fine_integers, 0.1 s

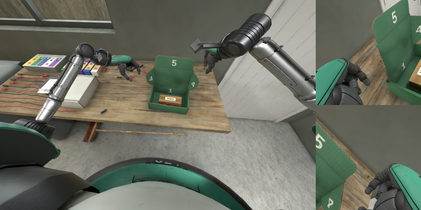R 511 -144 242, 16 -10 -98, 98 11 15, 14, tips 15 26 124, 15 67 125, 6 44 74, -10 41 66, -21 39 60. L 508 193 163, -2 -36 -93, -80 57 -21, 27, tips 15 -18 124, 15 -76 125, 7 -44 74, -10 -40 66, -21 -39 59. Base. Head 8 53. Camera 92 10 528, 56 8 -82, 14 -99 -1
51128,-14394,24169,19779,21931,487,1394,1478,2646,12429,1522,6722,12532,618,4357,7416,-973,4053,6616,-2130,3931,5994,50820,19339,16259,12921,-26198,4821,2712,1513,-1764,12389,1497,-7577,12533,653,-4374,7410,-960,-4016,6602,-2103,-3895,5920,0,0,0,1382,9247

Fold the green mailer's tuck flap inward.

52619,-12299,24911,21667,21293,1025,1400,1456,2641,12445,1496,6736,12532,604,4386,7343,-973,4053,6623,-2146,3951,5964,51690,19382,16431,13132,-24281,5476,2707,1520,-1744,12390,1491,-7525,12528,650,-4374,7419,-967,-4030,6576,-2094,-3912,5964,1,11,1,1380,9246
